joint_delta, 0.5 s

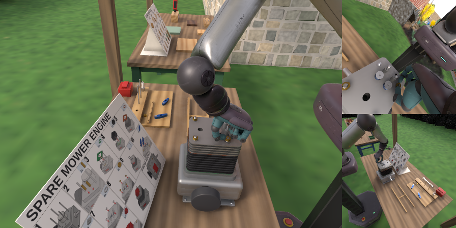R joints 33 58 53 105 140 -83 26, 377 1 218, 0 0 -100, -96 -27 0, 4, tips 18 33 107, 19 60 109, 7 44 65, -10 41 58, -22 40 53. Torso joints 785. Base. Camera 512 459 628, 3 -81 -59, -100 -6 3

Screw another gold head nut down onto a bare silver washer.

R444475519589315482305501t500500500i500502499m500500507r500499506l501498504 B500500500
